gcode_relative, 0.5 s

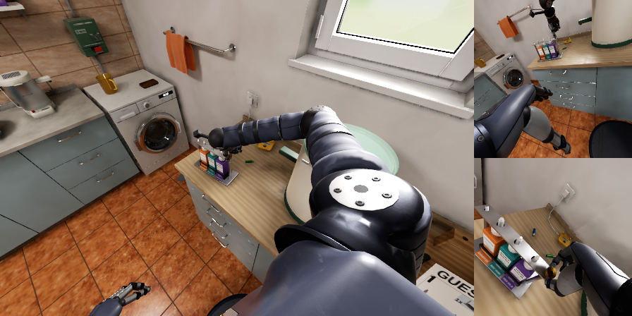R 542 -427 174, 0 0 -100, 38 -92 0, 10, tips 13 29 124, 17 63 125, 7 45 69, -10 42 62, -21 41 56. L 303 120 146, -18 -29 -94, -66 74 -10, 96, tips 15 12 123, 21 -106 124, 4 -106 125, -13 -107 122, -28 -104 102. Base. Head -44 47. Camera 107 -55 777, 49 -47 -73, -69 -72 0

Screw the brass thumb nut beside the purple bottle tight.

T1 G91 G1 X0.0 Y0.0 Z0.0 A0.0 B0.0 C0.0 S16.9
T1 M100 (thumb) -9.5 -16.6 2.8
T1 M100 (index) 4.5 14.5 3.2
